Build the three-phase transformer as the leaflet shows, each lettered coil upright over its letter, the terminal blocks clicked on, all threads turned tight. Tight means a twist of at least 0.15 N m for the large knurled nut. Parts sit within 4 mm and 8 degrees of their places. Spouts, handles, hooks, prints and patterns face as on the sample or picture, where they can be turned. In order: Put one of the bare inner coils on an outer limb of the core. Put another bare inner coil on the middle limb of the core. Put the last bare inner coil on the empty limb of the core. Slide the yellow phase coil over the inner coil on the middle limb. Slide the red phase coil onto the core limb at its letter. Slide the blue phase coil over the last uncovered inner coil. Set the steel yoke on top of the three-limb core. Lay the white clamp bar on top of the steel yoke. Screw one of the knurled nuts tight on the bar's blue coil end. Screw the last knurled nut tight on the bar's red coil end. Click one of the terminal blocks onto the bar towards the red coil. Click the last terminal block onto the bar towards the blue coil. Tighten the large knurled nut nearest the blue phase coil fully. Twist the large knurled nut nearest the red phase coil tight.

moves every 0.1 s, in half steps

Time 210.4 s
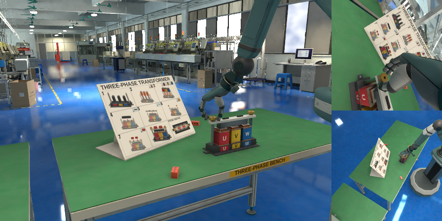C514 R545570506508598518410500544034t516523624i524572625m506572625e595438464

R500500494523468491500
R499500496516480494500
hold
hold
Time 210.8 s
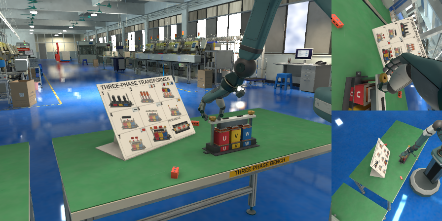C514 R545570506509595530405500530035t515522624i524572625m506572625e595438463

R500500500500500500500
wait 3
R500500502t500505500i500495500m500495500
hold
Rt500505500m500495500
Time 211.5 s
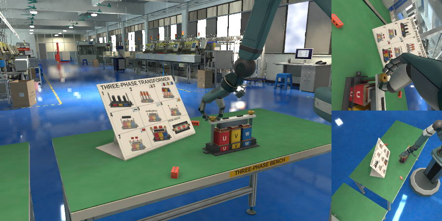C514 R545570506509595530405500530029t515525624i524568625m506568625e595438463

Rt500502500i500495500m500495500
Rt500499500m500495500
Rt500499500i500495500m500495500
Rt500502500i500499500m500499500
Rt501514497i499496499m500496498
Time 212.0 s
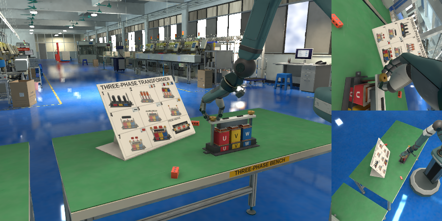C514 R544570506509595530405500530024t515525625i524564626m506563626e595438463

Rt502526492i498491496m499491495
Rt503532488i498486495m499486493
R500500500
Ri498485495m500486494
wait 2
R500500502491512504500
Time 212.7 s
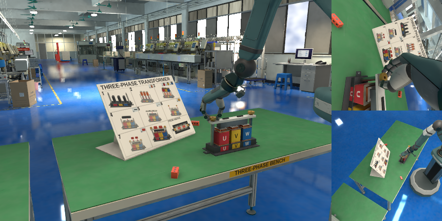C514 R545570506509595530405500530020t514528624i524563625m507562625e595438464

R500498502482524508500
R499498504477530509500
R501498504479532509500
R501498504481532512500t506530488
